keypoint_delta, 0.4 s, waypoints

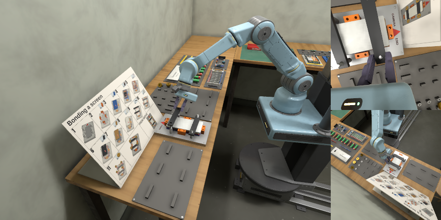R 36 541 746, -35 85 -41, -91 -21 35, 24. Base. Camera 619, -2 60 80, 100 3 0

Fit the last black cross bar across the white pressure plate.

R501503498492499504508503499 B500500500
